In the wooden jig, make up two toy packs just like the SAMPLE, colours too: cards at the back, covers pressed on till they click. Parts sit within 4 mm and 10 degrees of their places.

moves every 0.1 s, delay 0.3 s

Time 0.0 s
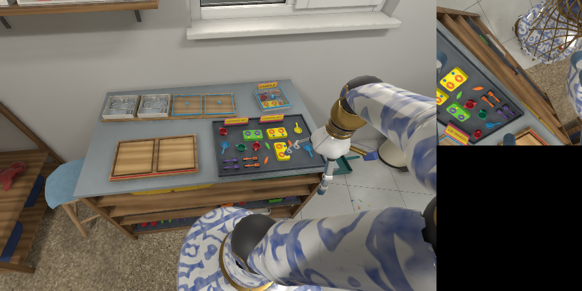C552 R566631327500600499410500456142t500418647i571541647m429541647e546539254

hold
B501502499
B503507497
B505515495
B508522492
B510529490
B513536487
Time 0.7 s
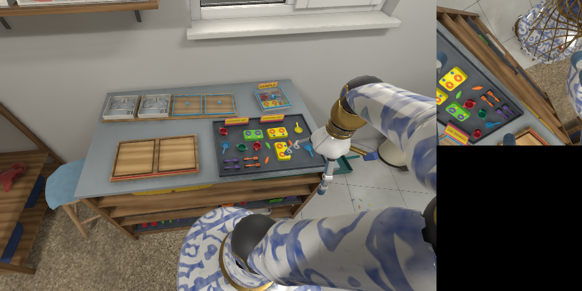C552 R566631327500600499410499456142t500418647i571541647m429541647e546539254

B515542485
B518547483
B520553481
B521557479
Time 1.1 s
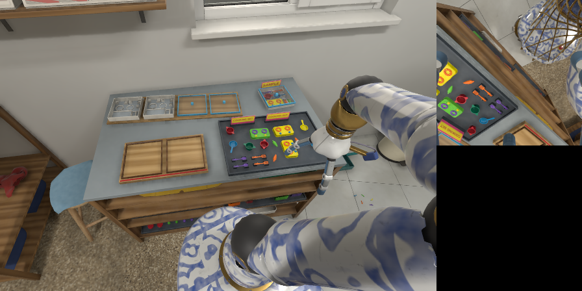C552 R566631327500600499410499456142t500418647i571541647m429541647e548539255

B522561478
B524564477
B525566476
B526567475
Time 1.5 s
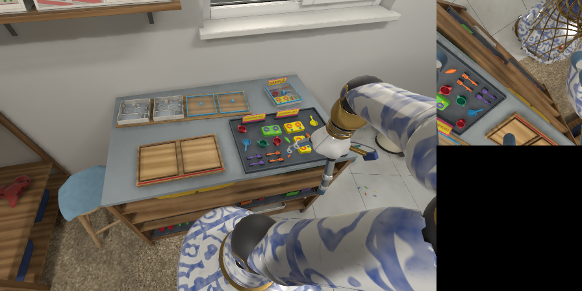C552 R566630327500600499410500456142t500418647i571541647m429541647e549539255

B526568475
B525567476
B524566476
B524564477
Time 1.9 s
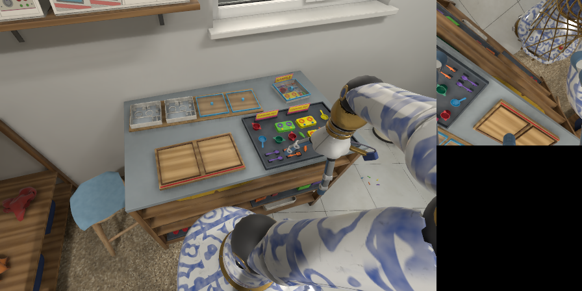C552 R566631327500600499410500456142t500418647i571541647m429541647e549539255

B523561478
B521557479
B520553481
B518548483
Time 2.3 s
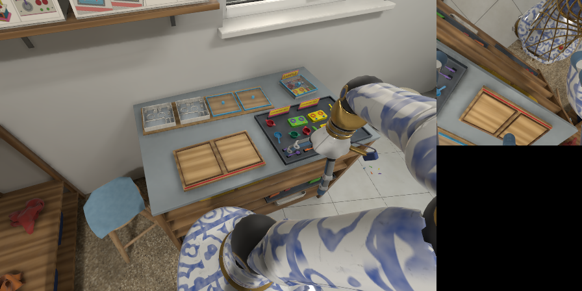C552 R566630327500600499410500456142t500418647i571541647m429541647e549539255

B516543484
B513537486
B511530489
B508522492
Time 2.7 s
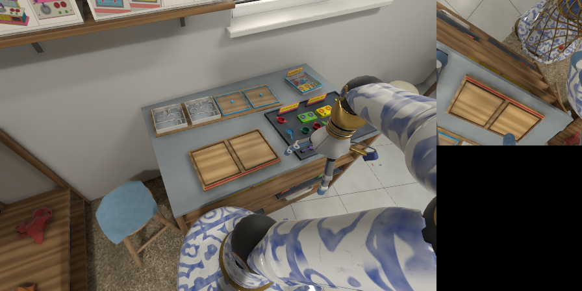C552 R566630327500600499410500456142t500418647i571541647m429541647e548539254

B505515495
B503508497
hold
hold
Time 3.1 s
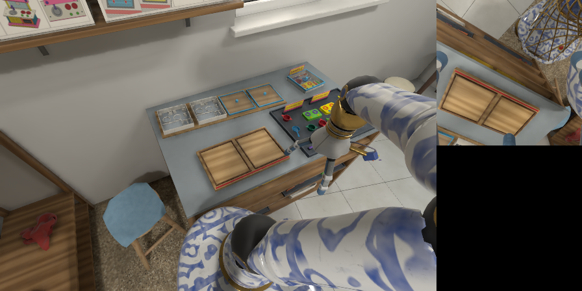C552 R566630327500600499410500456142t500418647i571541647m429541647e547539254

hold
hold
hold
hold
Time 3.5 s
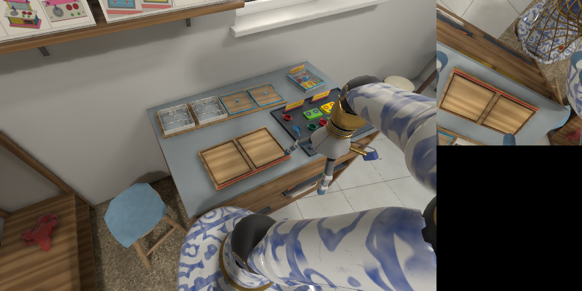C552 R566631327500600499410500456142t500418647i571541647m429541647e545539254

hold
R488500508500499500500t500503500i497499500m503498500
R474500517501498500500t500509500i493496500m507496500
R462500524501497500500t500512500i490494500m510494500
R455500528501496500500t500510500i491494500m509495500
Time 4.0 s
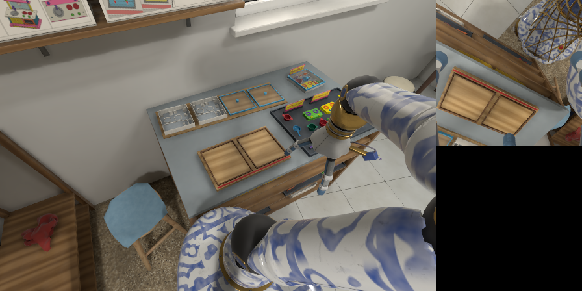C552 R565631328500600499410500456142t500418647i571541647m429541647e545539254

R450500532501495500500t500507500i491495500m509495500
R447500534502494500500t500505500i491495500m509495500
R446500534502494500500t500505500i491495500m509495500
R446500534502494500500t500506500i491495500m509495500
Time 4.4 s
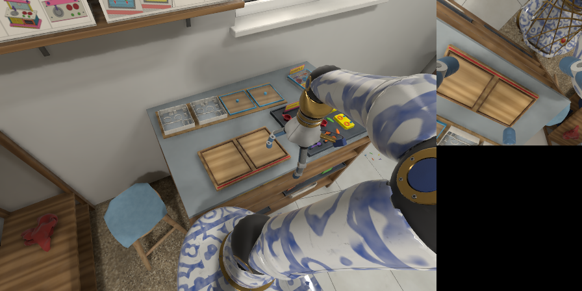C552 R549631338501600500413501452121t500432647i559534647m441534647e542536262

R445500534502494500500t500507500i491495500m509495500
R445500534503493500500t500508500i491495500m509495500
R446500534503493500500t500508500i490494500m510494500
R447500534503493500500t500508500i490494500m510494500
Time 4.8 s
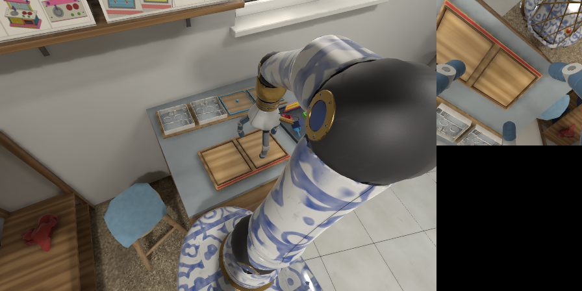C552 R526631353502600502417503444099t500439647i548528647m452528647e527532276

R446500534503492500500t500508500i490494500m510494500
R446500534502492500500t500508500i489494500m511494500
R447500534502492500500t500511500i489494500m511494500
R446500534503492500500t500512499i489493499m511493499
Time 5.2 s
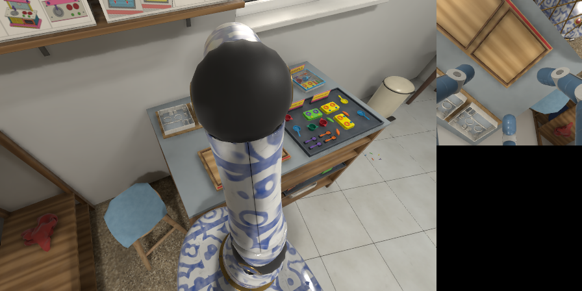C552 R503631367504600506423507436074t500449647i536521647m464521647e502535288

R447500534503492500500t500513499i488493499m512493499e467522522
R447500533503492500500t500513500i495497500m505497500e468525523
R446500533503492499500t500512500i496498500m504498500
R446499533502492499500t500512500i497498500m503498500
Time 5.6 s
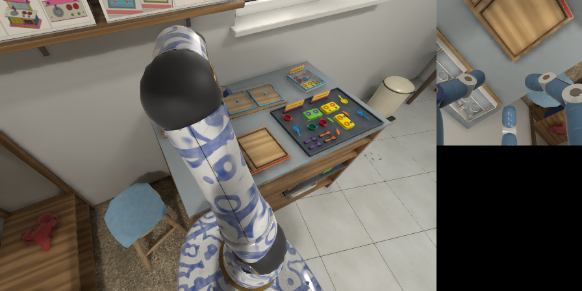C552 R480630382505600509431510428045t500463647i523513647m477513647e485542298

R446500533502493500500t500503498i492496497m508496497
R447502533503493500500t500514493i478487488m522487488
R450508531503492499500t500501500i499500500m501500500
R454519528502492499500t500511496i490494494m510494494
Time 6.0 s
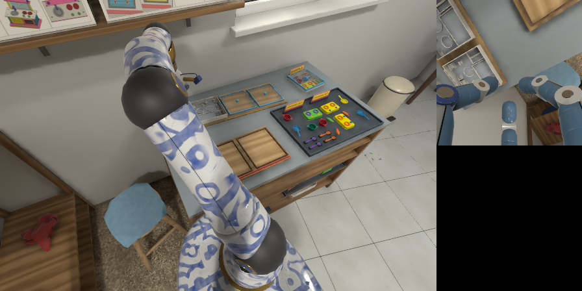C552 R457630396506599511441513421025t500478646i517510647m483510647e473554309

R468538521502493500500t500494504i510506505m490506505
R483553513502494500500t500496503e487530509
R492559507503495499500
R495561506503495499500t500499501
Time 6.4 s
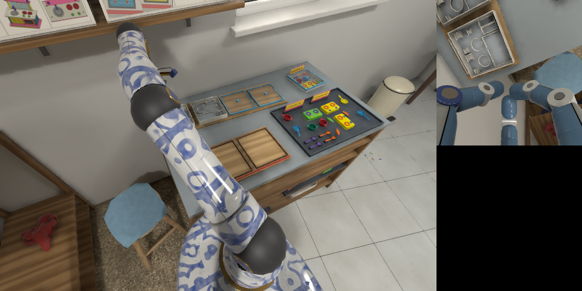C552 R436637408508599514450516415003t500487643i507503642m493503642e466573324

R497557505502495500500
R498551505501496500500m500501500
R498542504501497499500
R499532503501498500500
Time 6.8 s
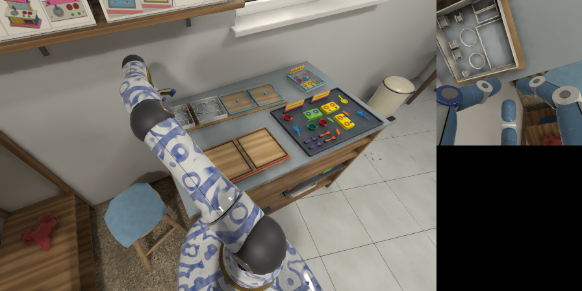C552 R433662411508598517457519412022t500481647i516509646m484509646e461585327

R500518501
R501506500501499500500
hold
hold
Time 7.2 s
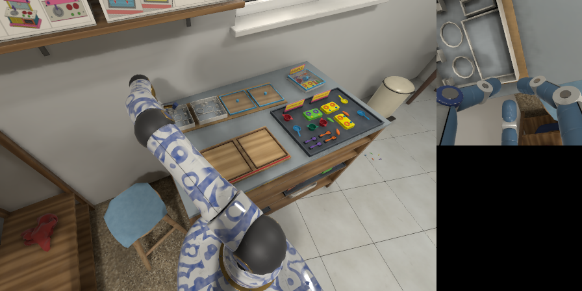C552 R432679413508598518461520410022t500481647i517509646m484510646e459594330

hold
hold
R500506499
R501513498500501500500
R501516498e495509498
